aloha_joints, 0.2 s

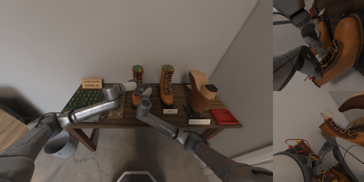R joints 31 17 -51 97 -44 -70 155, 707 -33 158, 84 49 -22, 52 -85 10, 5, tips 17 35 122, 18 66 124, 7 47 80, -11 44 72. L joints 43 40 -58 109 -5 -29 -20, 710 26 192, 98 -8 -21, 9 100 1, 0, tips 18 -44 124, 19 -58 125, 7 -48 69, -11 -46 61. Torso joints 665. Base. Head 0 42. Camera 139 1 610, 74 0 -67, 0 -100 0
[0.744, 0.694, -1.005, 1.902, -0.084, -0.500, -0.351, 0.00, 0.018, -0.044, 0.124, 0.019, -0.058, 0.125, 0.007, -0.048, 0.069, -0.011, -0.046, 0.061, 0.537, 0.303, -0.897, 1.691, -0.773, -1.221, 2.707, 0.05, 0.017, 0.035, 0.122, 0.018, 0.066, 0.124, 0.007, 0.047, 0.080, -0.011, 0.044, 0.072, 0.665, 0.000, 0.000, 0.000, 0.000, 0.732]

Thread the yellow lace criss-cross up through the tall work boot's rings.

[0.744, 0.694, -1.005, 1.902, -0.084, -0.499, -0.351, 0.00, 0.019, -0.052, 0.120, 0.021, -0.050, 0.121, 0.007, -0.048, 0.069, -0.011, -0.046, 0.061, 0.534, 0.295, -0.893, 1.683, -0.782, -1.226, 2.718, 0.05, 0.018, 0.035, 0.122, 0.018, 0.066, 0.124, 0.007, 0.047, 0.080, -0.011, 0.044, 0.071, 0.665, 0.000, 0.000, 0.000, -0.001, 0.732]
